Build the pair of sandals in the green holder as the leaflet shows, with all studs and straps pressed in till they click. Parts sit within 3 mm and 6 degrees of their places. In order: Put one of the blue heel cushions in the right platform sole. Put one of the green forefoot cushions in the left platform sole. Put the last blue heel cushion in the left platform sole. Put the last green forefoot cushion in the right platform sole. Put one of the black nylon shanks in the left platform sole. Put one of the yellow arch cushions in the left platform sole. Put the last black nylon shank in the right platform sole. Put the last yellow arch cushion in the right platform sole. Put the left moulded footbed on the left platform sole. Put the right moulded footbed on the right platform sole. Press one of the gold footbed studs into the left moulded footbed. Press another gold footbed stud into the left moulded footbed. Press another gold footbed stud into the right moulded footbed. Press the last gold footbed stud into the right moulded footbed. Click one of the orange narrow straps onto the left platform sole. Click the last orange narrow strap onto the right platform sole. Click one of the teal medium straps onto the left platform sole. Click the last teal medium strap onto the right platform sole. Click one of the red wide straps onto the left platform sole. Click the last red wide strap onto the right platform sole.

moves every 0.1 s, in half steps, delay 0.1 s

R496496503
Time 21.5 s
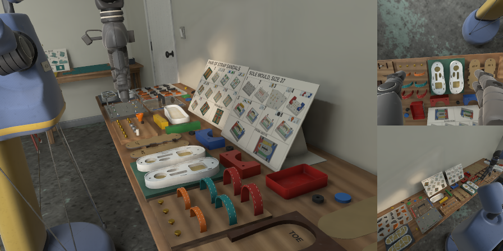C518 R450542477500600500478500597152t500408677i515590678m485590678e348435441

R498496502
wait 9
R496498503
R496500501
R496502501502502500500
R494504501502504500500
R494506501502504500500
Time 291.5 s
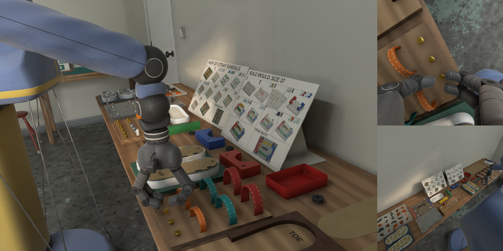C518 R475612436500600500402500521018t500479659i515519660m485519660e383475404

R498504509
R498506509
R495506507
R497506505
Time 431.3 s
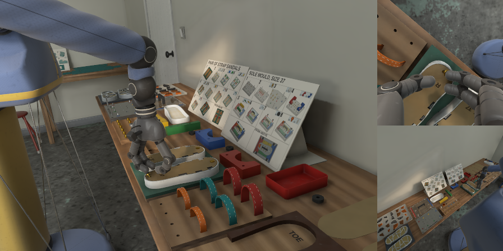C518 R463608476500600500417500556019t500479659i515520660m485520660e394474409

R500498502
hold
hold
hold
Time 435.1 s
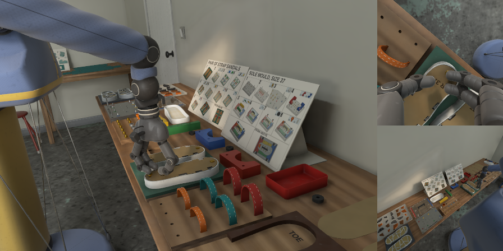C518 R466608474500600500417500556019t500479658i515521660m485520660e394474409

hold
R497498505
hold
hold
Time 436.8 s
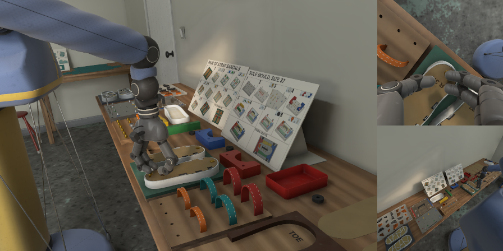C518 R465608475500600500417500556018t500479659i515519660m485520660e394474409

R496498501
R496500499
hold
R496498499
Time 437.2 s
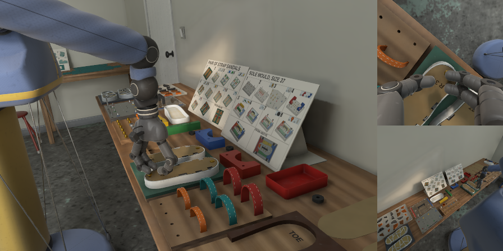C518 R465608474500600500417500556018t500479659i515519660m485520660e394474409

R496498499
hold
R496500501i500503502
R494500501
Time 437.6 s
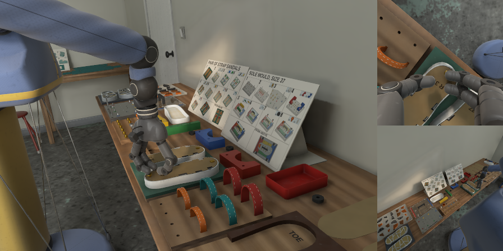C518 R465608474500600500417500556018t500479659i515519660m485520660e393474409

R494498501
R496498501
hold
hold
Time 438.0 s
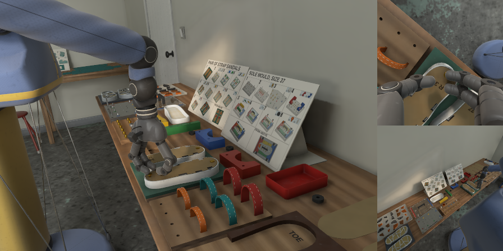C518 R464608474500600500417500556019t500479659i515520660m485520660e393475409

Ri500502501
hold
R496498501
hold
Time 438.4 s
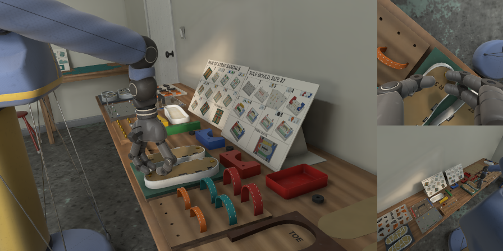C518 R464608474500600500417500556019t500479659i515520660m485520660e393475409

R494498501
hold
R496500501
R496500499
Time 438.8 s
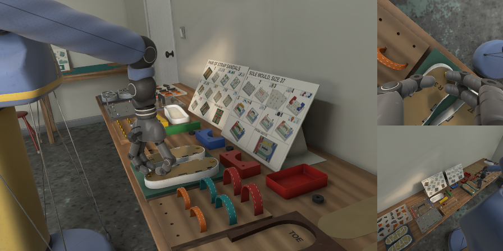C518 R464608474500600500417500556019t500479659i515520660m485520660e392475408

R496498499
hold
R496498501i500499500
Ri500498499
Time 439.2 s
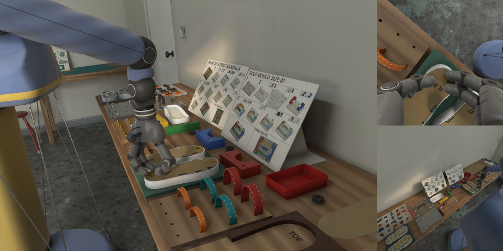C518 R463608473500600500417500556019t500479659i515521661m485520660e391475408

hold
R498498502
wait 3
R496496503
R494494503500500502500
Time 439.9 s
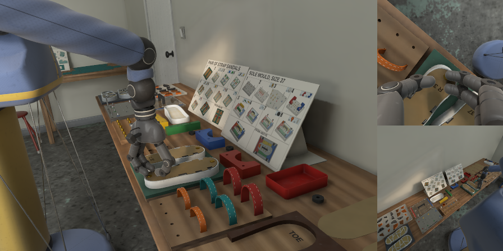C518 R463608473500600500417500556019t500479659i515520660m485520660e391475408

R491494506
R489494506
R487496506498498500500
R487496506
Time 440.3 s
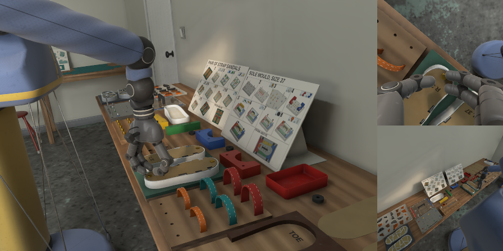C518 R461608474499600500417499556019t500479659i515520660m485520660e391475408

R487496508
R487496508
R487498508
R489498506
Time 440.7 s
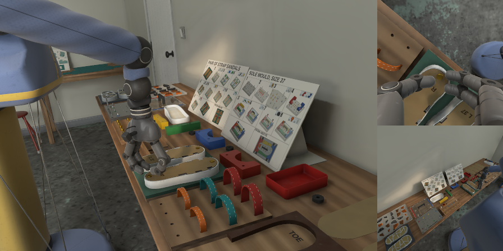C518 R459608475499600500417499556019t500479659i515520660m485520660e391475408

R489498506
R487498508
R487498508
R491500506
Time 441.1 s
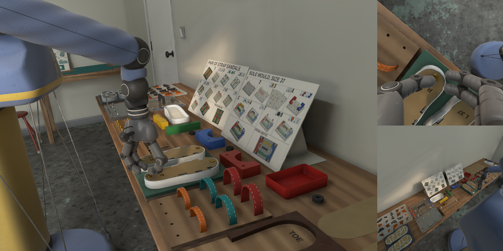C518 R457608476499600500417499556019t500479659i515520660m485520660e390475407

R494504503
R496506503
R496506503
R498504502
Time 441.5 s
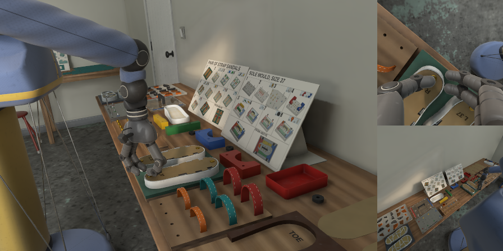C518 R456610477499600500417499556018t500479658i515520660m485520660e390476407

R498506502
R496508503t500500501
R496510503
R496512503
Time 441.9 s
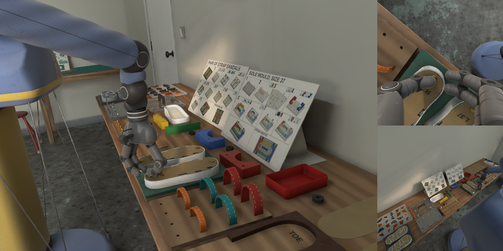C518 R457610477499600499417500556018t500480657i515520660m485520660e391476408

R494514503t500499503
R498498502500500500500t500499504
R496496503t500498505
Rt500498504
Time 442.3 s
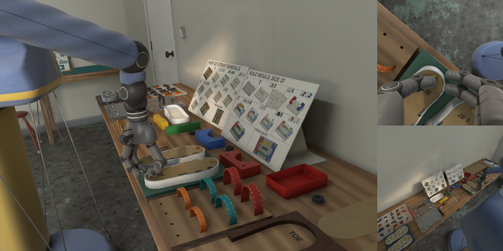C518 R457610477500600499417501556017t500481658i515520660m485520660e391476408

Rt500497504
hold
Rt500497503
Rt500496503i500501500m500501500
R494494503502500502500t500494503
R494480501
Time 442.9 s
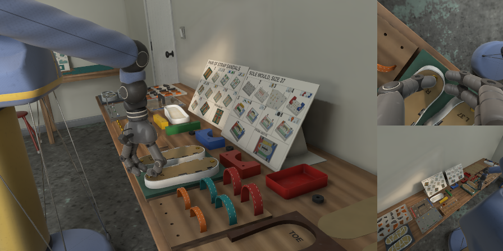C518 R457610477500600499417500556017t500480659i515520660m485520660e390476407

R503466493500498502500t500495502i500501500m500501500
R517456483500492502500t500500499
R536462465500474500500t500502498
R553476447500450500500t500503498
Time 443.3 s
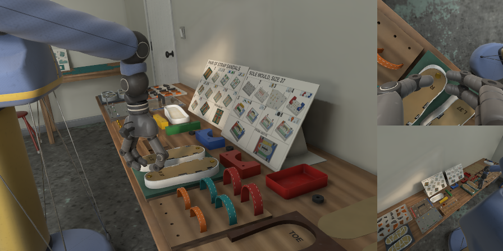C518 R459603474499600500414499551023t500475661i515521660m485521660e388475406

R565488435500434500500t500502498e509492504
R569494432500430498500e511488504
R567496435499430496500e514490508
R564496437499432496500e518490509
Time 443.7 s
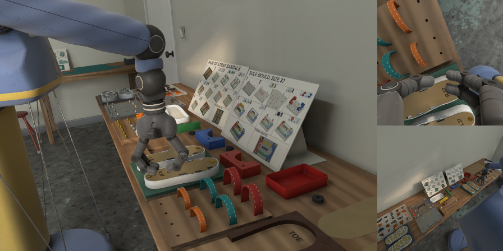C518 R473601460499600501400499507021t500478659i515521660m485521660e389473407

R553496447500442498500
R543494459500456498500
R524506475498472498500
R508512490
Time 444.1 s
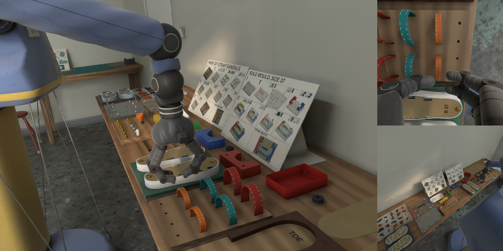C518 R484601450500600501405501469021t500478659i515521660m485521660e393471409

R500512500
R496504503500500498500
hold
hold
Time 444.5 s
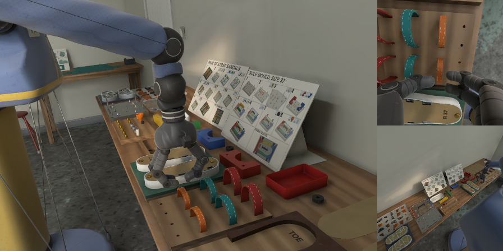C518 R485604449501600501406501466021t500478659i515521660m485521660e394472409

R498498502e509492504
R500510502
R503520504498500500500
R498524502
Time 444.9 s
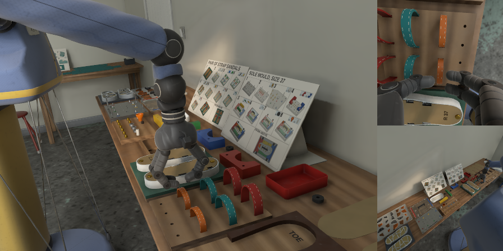C518 R485606449501600501406501466021t500478659i515521660m485521660e395470410

R500516502e509518504
R498512502e502522500
R496508503e502520502
R496504503e502514502
